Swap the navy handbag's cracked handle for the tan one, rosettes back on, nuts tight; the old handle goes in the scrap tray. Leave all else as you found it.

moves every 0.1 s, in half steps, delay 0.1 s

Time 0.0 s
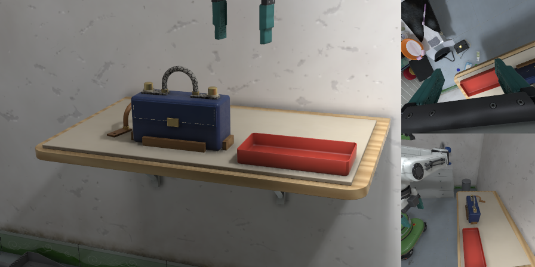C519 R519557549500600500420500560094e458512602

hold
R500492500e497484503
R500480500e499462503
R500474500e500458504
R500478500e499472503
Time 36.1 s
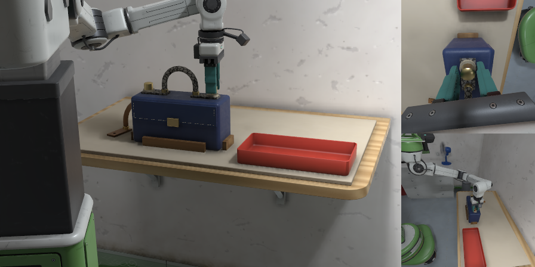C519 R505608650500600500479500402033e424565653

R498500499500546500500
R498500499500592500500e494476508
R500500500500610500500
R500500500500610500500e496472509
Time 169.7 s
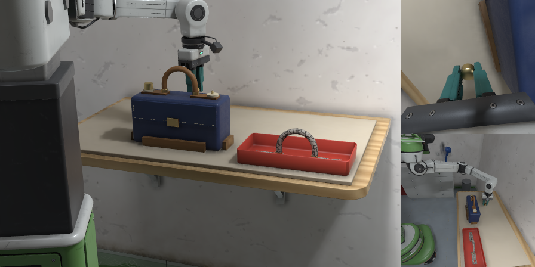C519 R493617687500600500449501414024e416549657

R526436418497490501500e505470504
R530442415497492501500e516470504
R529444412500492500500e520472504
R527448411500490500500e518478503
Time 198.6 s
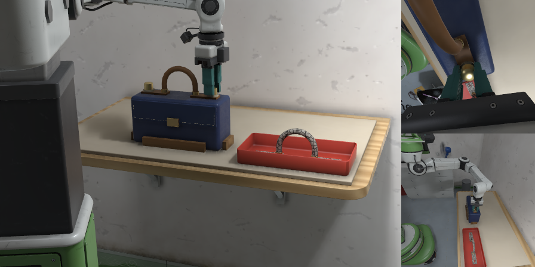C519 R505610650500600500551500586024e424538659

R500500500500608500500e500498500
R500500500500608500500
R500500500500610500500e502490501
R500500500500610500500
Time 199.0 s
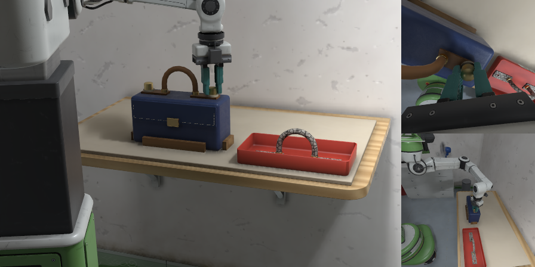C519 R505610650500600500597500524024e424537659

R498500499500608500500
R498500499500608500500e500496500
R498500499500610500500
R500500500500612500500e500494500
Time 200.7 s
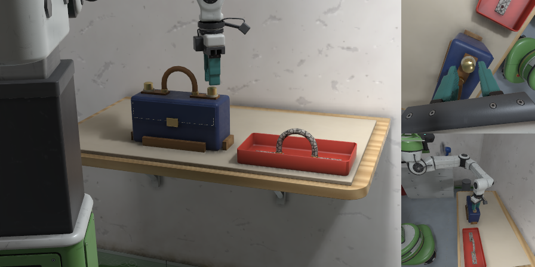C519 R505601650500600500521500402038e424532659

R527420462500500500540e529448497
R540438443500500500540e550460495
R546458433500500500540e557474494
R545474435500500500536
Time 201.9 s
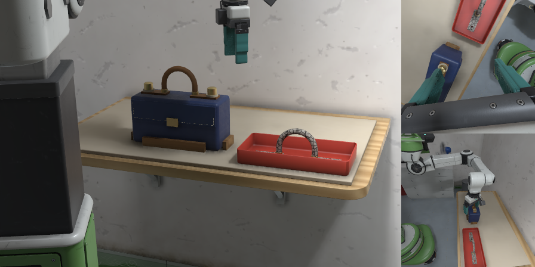C519 R520583629500600500522500402094e442521657

hold
hold
hold
hold
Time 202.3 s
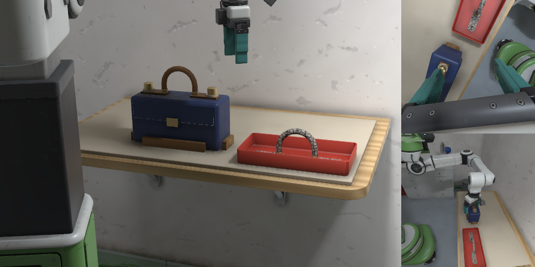C519 R520583629500600500522500402094e442521657

done
